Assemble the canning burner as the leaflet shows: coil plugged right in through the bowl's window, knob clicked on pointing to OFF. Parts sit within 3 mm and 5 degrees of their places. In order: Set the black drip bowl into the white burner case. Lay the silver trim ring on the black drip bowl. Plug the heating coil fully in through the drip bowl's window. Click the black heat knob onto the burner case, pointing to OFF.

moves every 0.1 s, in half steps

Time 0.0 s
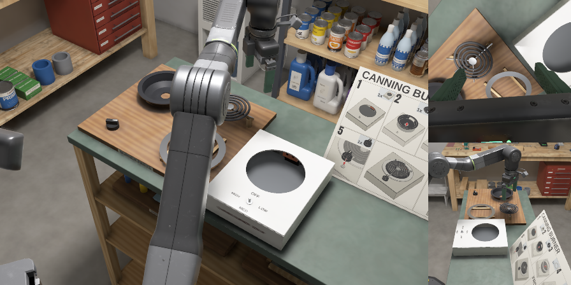C544 R536687505500600500534500406110e500634420

R500498497
B498503500
R497498497 B491510500
B483521500
B475531500
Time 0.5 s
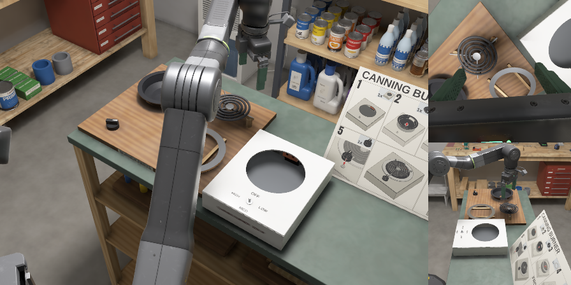C544 R529686509500600500534500406110e495634423

B468538500
B464543500
B462547500
B461547500
B462545500
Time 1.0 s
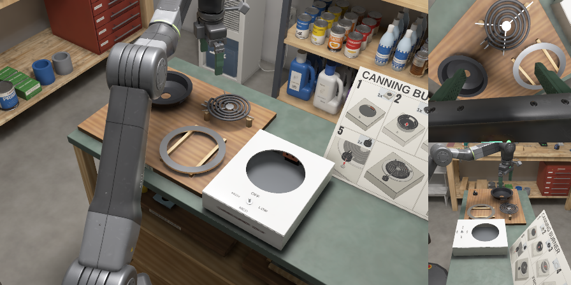C544 R501687526500600500534500406110e469634439

B466541501
B471535501
B478527500
B486517500
hold
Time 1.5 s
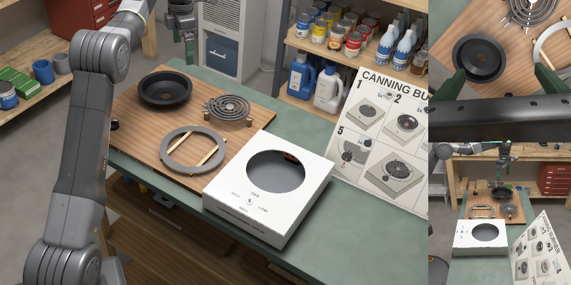C544 R484687536500600500534500406110e449634450

hold
hold
hold
hold
hold
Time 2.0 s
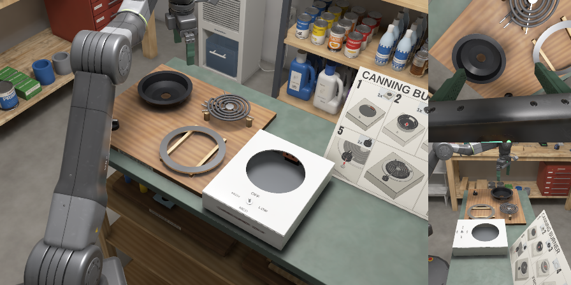C544 R485687536500600500534500406110e449634450

hold
R495502497500506500460
R486508496500512500460
R475518496500524500460
R466528495500536500500
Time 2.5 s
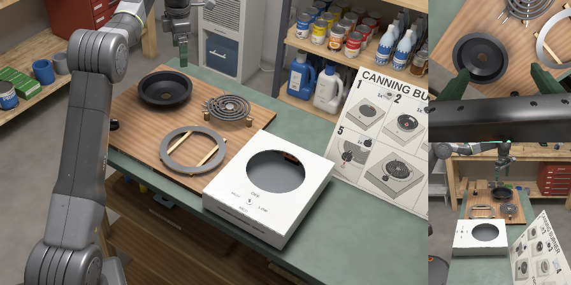C544 R481690535500600499520500402087e448633449

R456538493500546500460
R448544493501554499464
R444546491501558499500
R442546492501558501500
R442546492501560501500
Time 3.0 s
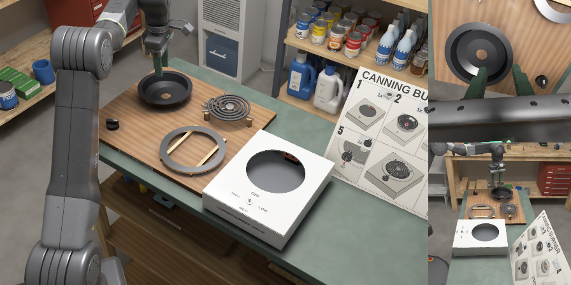C544 R467703534500600500469500405040e441629446

R442542492500558500500
R448534493500550500500
R458526495500540500500
R472516496500528500500
R482510495500516500500
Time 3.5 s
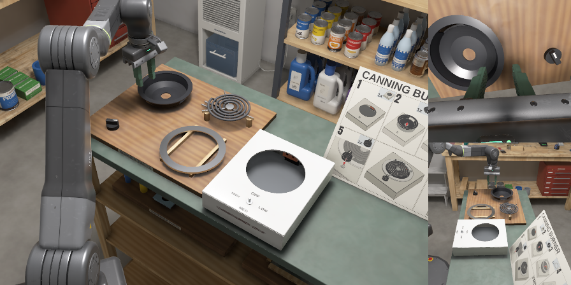C544 R456711533500600500435500424040e436628446

R492504497501508501500
hold
R500498497500500500500
hold
hold
R503502497500496500500
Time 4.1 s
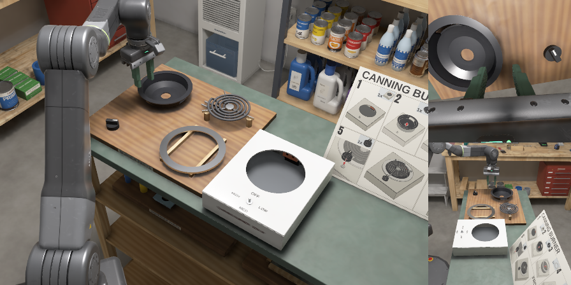C544 R455711533500600500434500425040e435628445

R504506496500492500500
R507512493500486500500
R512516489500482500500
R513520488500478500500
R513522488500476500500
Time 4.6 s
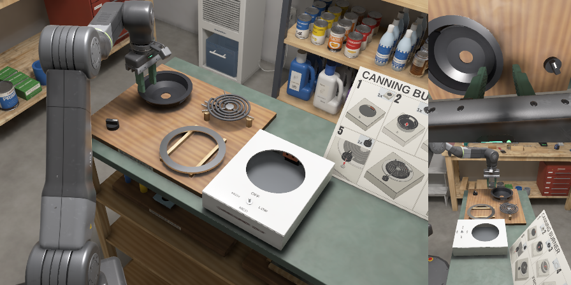C544 R457715531500600500445500416040e436628446

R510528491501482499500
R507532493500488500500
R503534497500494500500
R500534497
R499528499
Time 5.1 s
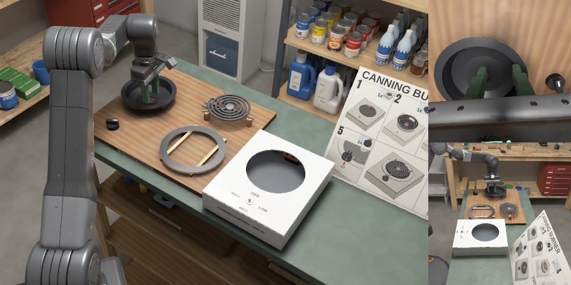C544 R459724530500600500454500411040e437630447

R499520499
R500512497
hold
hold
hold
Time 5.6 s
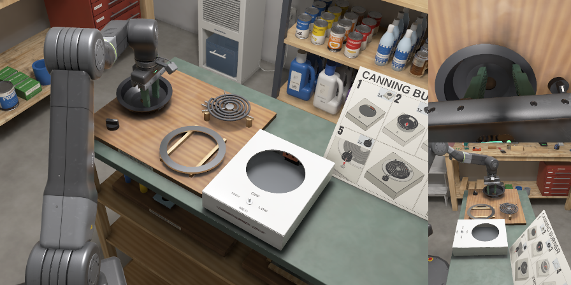C544 R459727530500600500454500411040e437631448

R499492499
R499480499
R499462499
R493450495
R466460482500504500500
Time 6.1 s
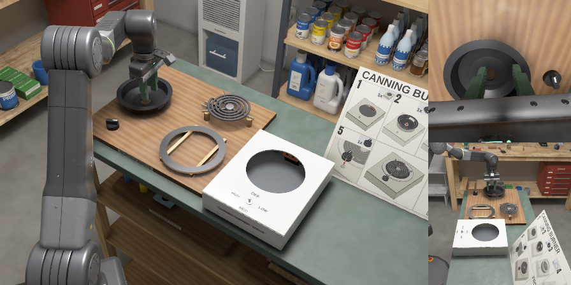C544 R458719530500600500453500412040e437629446

R438478472500508500500
R434492471500508500500
R443498475
R461500481501504501500
R478500487
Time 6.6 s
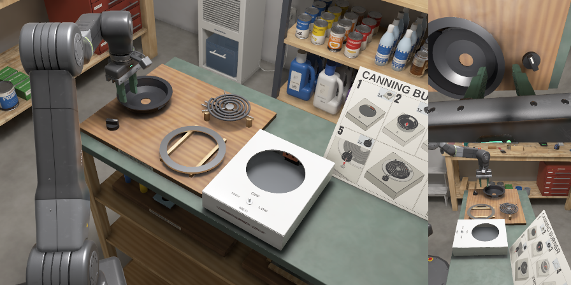C544 R443718524500600500448500414040e430623439

R489500494
hold
hold
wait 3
R502498496
hold
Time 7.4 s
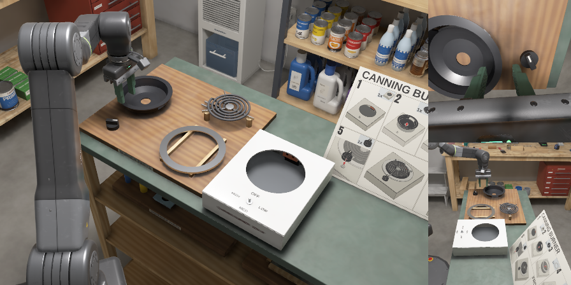C544 R442718523500600500448500414040e430623439

hold
hold
R501506499500498500500
R503518500500496500500
R504530499500496500500
R504536499499496499500
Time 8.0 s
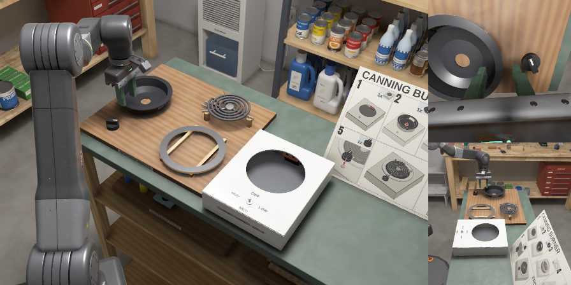C544 R443722523500600500450500413040e430624440

R503532500
R501522499500498500500
R500510497
hold
hold
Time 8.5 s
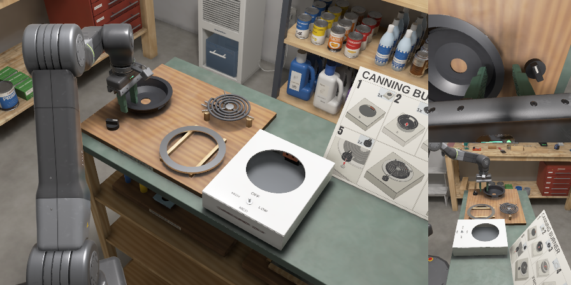C544 R443727524500600500452500412040e430625442

R500500497500500500460
hold
hold
hold
hold
hold
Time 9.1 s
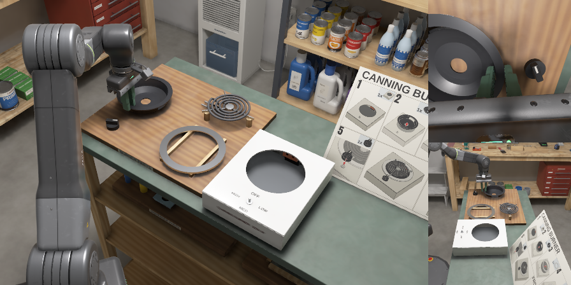C544 R443727523500600500452500412014e430625442

R500498500
R500488500
R501476499
R500452497
R503432495
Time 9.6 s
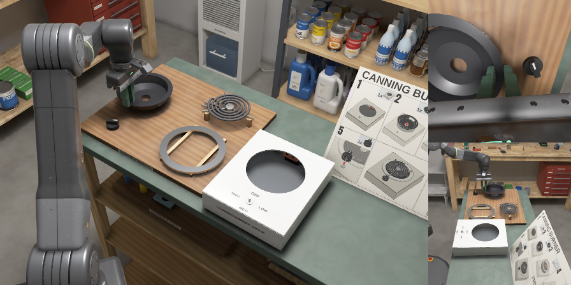C544 R443722524500600499452499412014e430624441

R518420484503492500500
R539424471503484500500
R562450455500474500500
R580480442499466499500
R587496436500464500500
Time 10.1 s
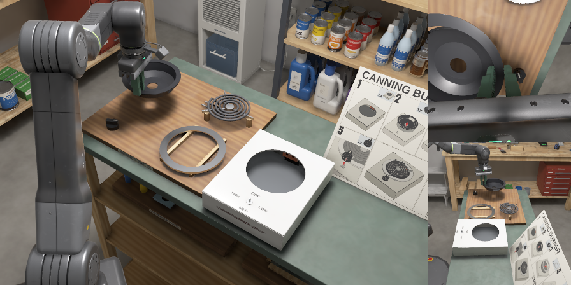C544 R456707514500600500469500405014e435617430

R586500434501464499500
R587500436501464499500
R587498436499464499500
R586500434499464499500
R585500436501464499500
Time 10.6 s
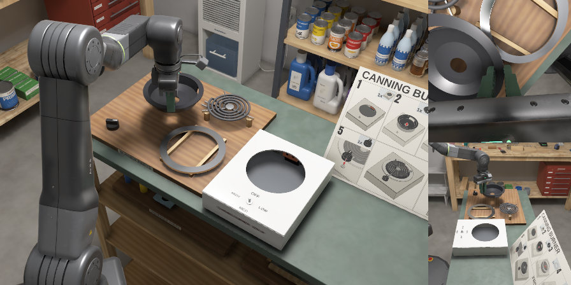C544 R480708497500600500504500400014e444612420

R586498437501464499500
R587498436499464499500
R586500434499464499500
R586500434501464499500
R585500436501462499500
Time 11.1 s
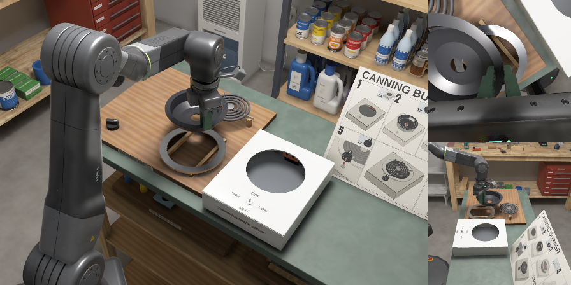C544 R503708480500600500537500407014e452610413

R586498437500462500500
R586500437499464499500
R586500434500464497500
R585498436501464499500
R583498437500464500500
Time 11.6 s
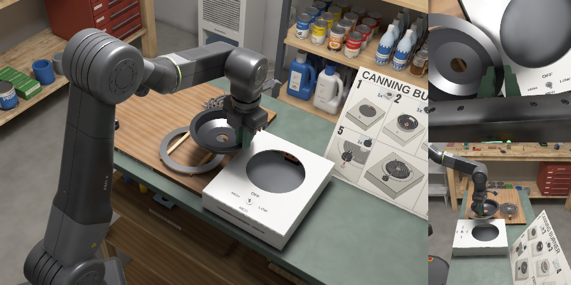C544 R527708462500600501567500426014e461611409

R573500443500468500500
R558500454500474500500
R539498468500484500500
R522498480500490497500
R509498489
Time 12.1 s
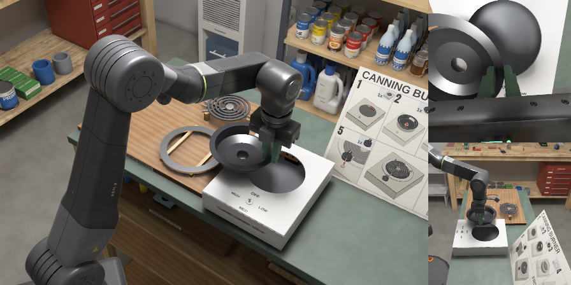C544 R542709452501600500581500442014e469613407

hold
R499498499501500501500
hold
hold
hold
hold
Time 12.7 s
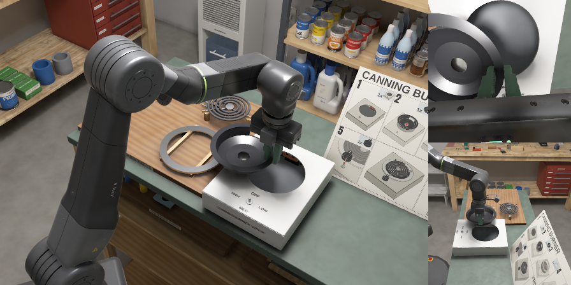C544 R542709451501600501582500442014e469613407

R497498500
R496498498
hold
hold
hold
R507498496
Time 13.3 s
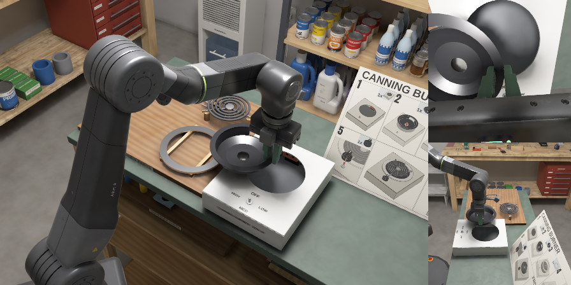C544 R542709451501600501582500442014e469613407

R522498491
R542498484499500501500
R561498478
R574502475
R575508473500498500500
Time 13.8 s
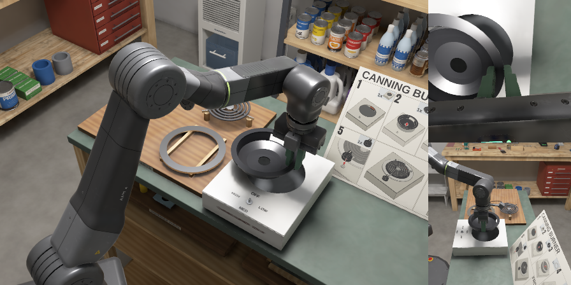C544 R557709446500600500582500443014e478617409

R554530479
R525548489
R506548495
R500540497
R499528499
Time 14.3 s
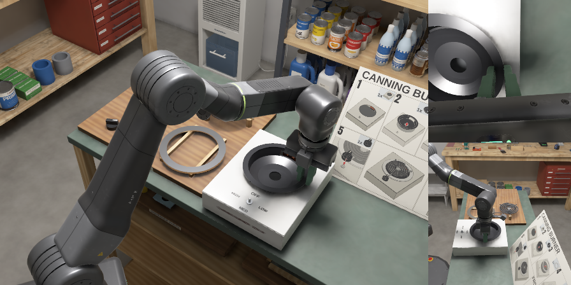C544 R563721444500600499582500443014e486623411

R497520500501500501500
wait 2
R497498497
hold
R499498499500500500520
hold
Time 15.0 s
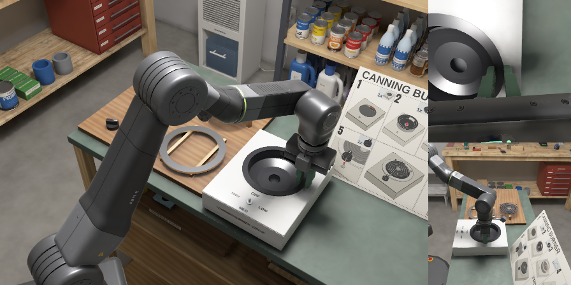C544 R563723444500600500582500443014e486623411

hold
hold
hold
hold
R499498499
R499490499
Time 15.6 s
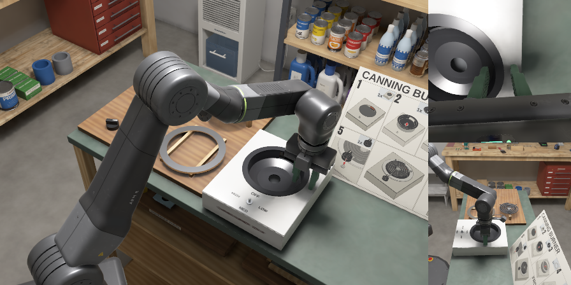C544 R563723444499600500582500443034e486623411

R497478500
R490458504
R477446510500500500508
R446458524
R421480538
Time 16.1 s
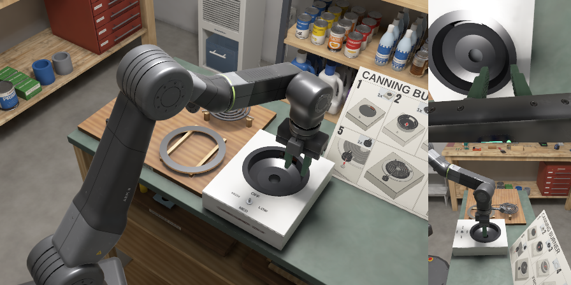C544 R555713449500600500582500443034e480619410

R409492546
R408496547
R407498546
R405498547
R405498547
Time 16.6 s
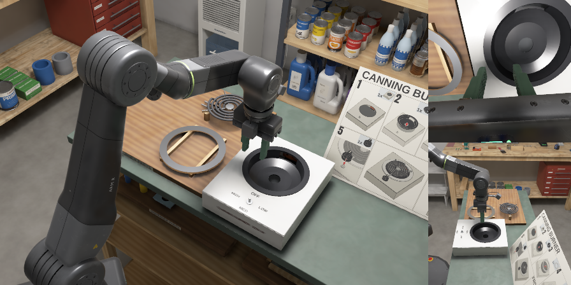C544 R530712462500600499582500443042e465613411

R407500546
R410510543500502500500
R417522539
R442540528
R468552515
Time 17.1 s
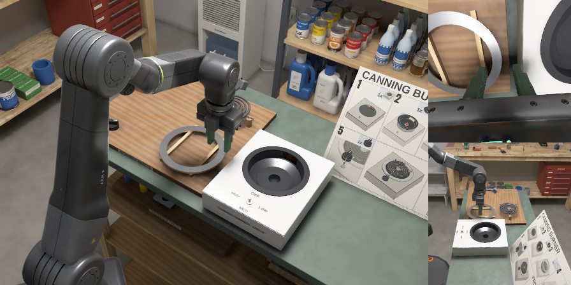C544 R509719472500600499582499442042e456612414

R486544505
R494526500
R499512496
hold
hold
hold
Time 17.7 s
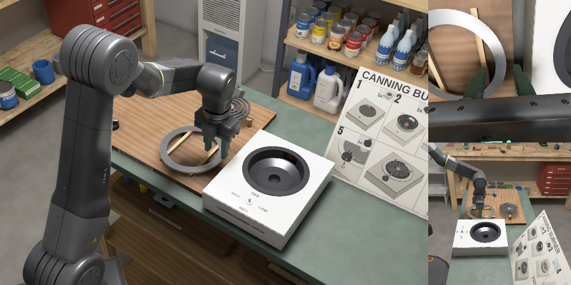C544 R508725473500600499582500442042e457613417

hold
hold
R500498497
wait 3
R501506499
R501516499
R502524496
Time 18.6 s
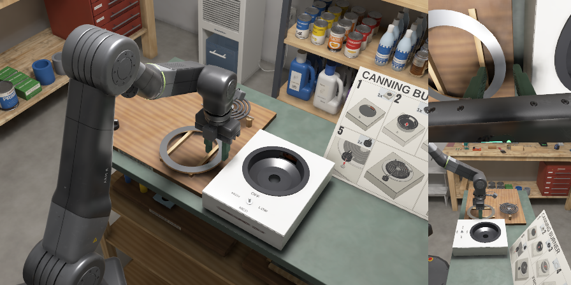C544 R509727473500600499582500442042e458614418

R500528497503500500500
R500526497
R500518497
R499508499
hold
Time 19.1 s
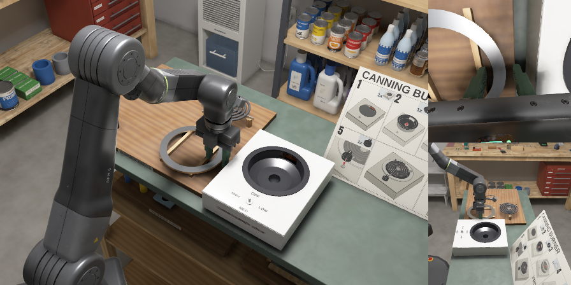C544 R509732473500600500582500442042e460615420

hold
R500498497
R500498497500500500460
R500498497500500500460
R499498499500500500460
hold
R497500497500500500460
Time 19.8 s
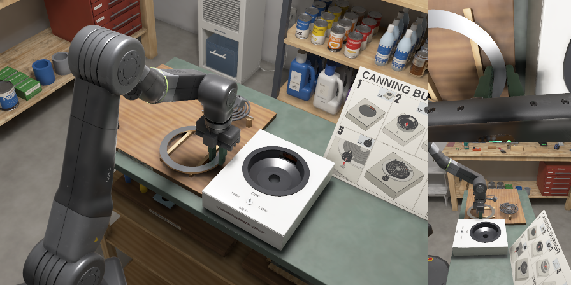C544 R509732473500600500582500442020e460615420

R499500496
R500498497
R500490497
R500478497
R497458497
R500438497
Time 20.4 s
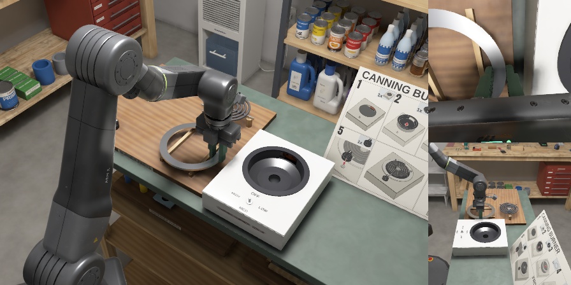C544 R509728473500600500582500442019e458614418

R509422492
R522418483
R549444467
R575476455
R587496450
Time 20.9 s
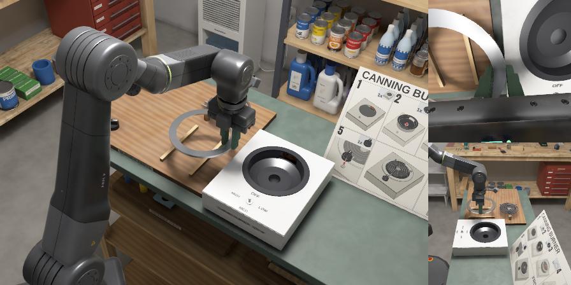C544 R519712467499600500582501443019e459611411

R588502448
R587502447
R587500447
R585500448
R581502449
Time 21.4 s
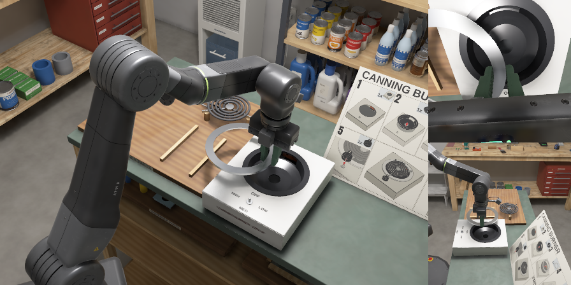C544 R543713453499600500582501442019e472615410

R571502456
R556500464
R538498474
R524498484
R510498494
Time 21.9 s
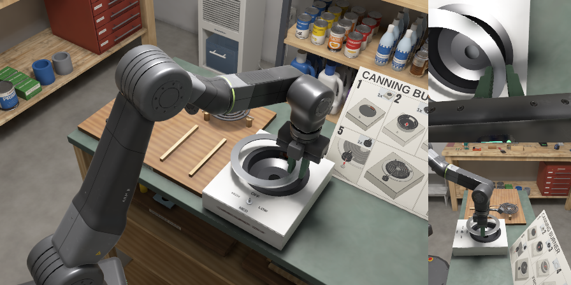C544 R558713444499600500582500442019e480619409

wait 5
R497498500
hold
hold
hold
R503504497
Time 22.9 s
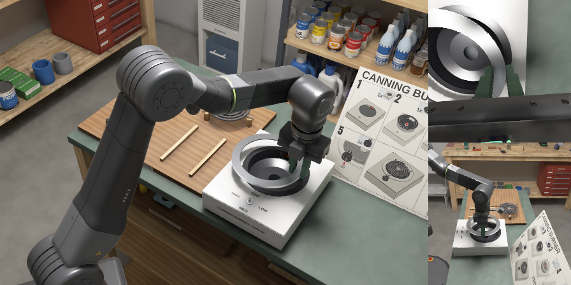C544 R558714444500600500582500442019e480619409

R509510498
R521518497
R527524497
R521526497501498499500
R509524498
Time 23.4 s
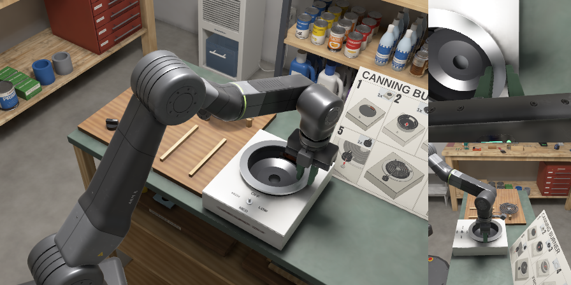C544 R563720444500600500582500443019e485622410

R500516497
R499512499
hold
hold
hold
R496500498500500500518
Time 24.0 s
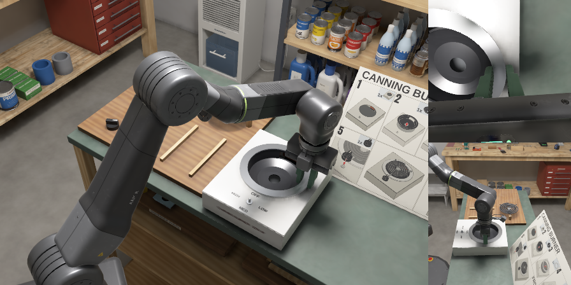C544 R563722444500600500582500443019e486623411

hold
R499498499
hold
hold
hold
R499494499
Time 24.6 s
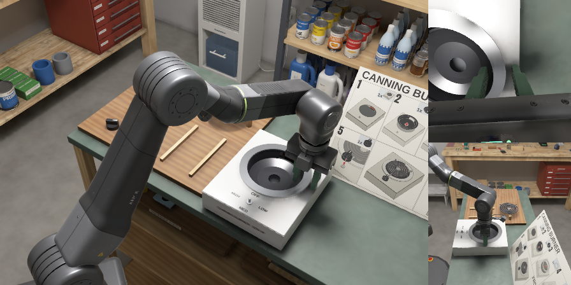C544 R563722444500600500582500443037e486623411

R499484499
R494468502500496500500
R488452511500490500500
R473452527500476500519
R456468550500456500500
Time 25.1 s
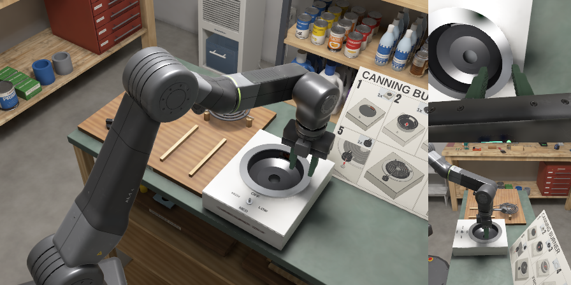C544 R559713449500600500589500455038e482621410

R442486565500444500500
R439492567500440500500
R439494567500438500500
R439496567500438500500
R439494567501440501500
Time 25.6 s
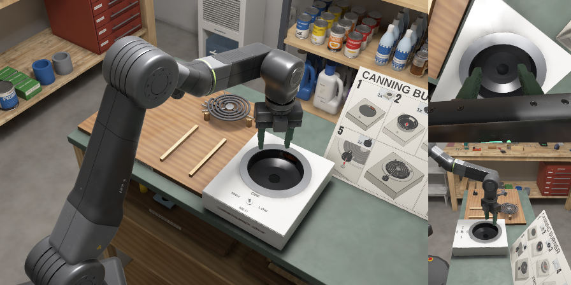C544 R543711468500600500599500512056e474619417

R439494567501440501500
R441494566501440499500
R441494566501440499500
R439494567501440501500
R439496567501440501500
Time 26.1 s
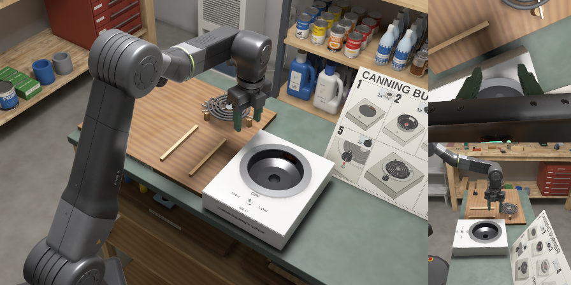C544 R527710487500600500577500564056e467619424

R441494566500440500500
R441492566500440500500
R441494566500440500500
R441496566501440501500
R442500565503440500500
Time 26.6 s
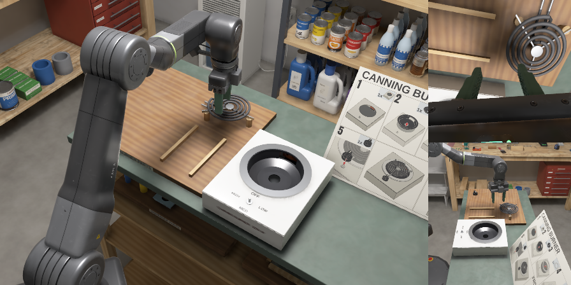C544 R511709506500600500529500596056e460623433

R443508562503440500500
R447516555500444500500
R458520546500454500500
R470520532501466501500
R480512520503478500500
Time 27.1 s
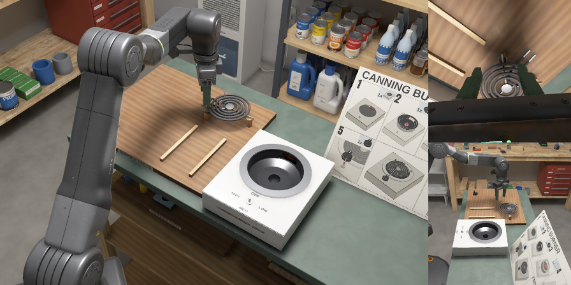C544 R500714519500600500486500599056e456628441

R490506509501488499500
R496502501
hold
hold
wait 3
R499496496
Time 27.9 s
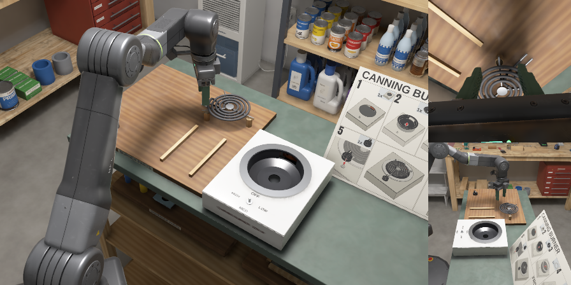C544 R499715520500600500483500599056e455629442

hold
hold
hold
R500508497500500500472
R500520497
R500534497
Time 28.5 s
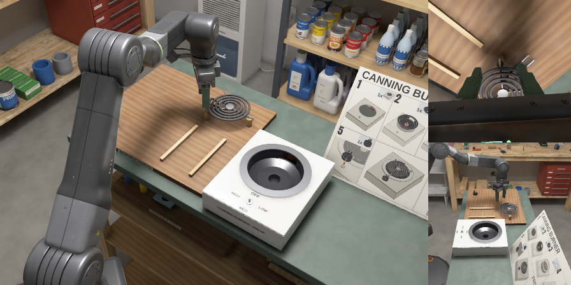C544 R499718520500600500483500599048e456629443

R500540497500498500500
R500540497
R500536497500500500481
R500528497
R497520497
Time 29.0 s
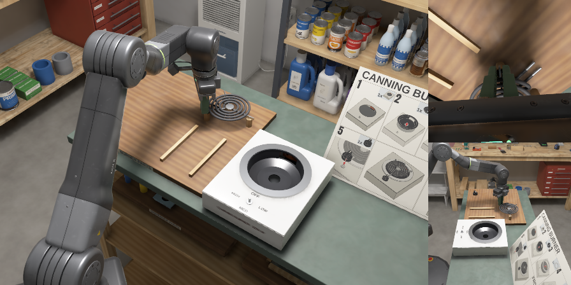C544 R500728520500600500482500598009e457632446

R497510497
hold
hold
R500498497500500500491
hold
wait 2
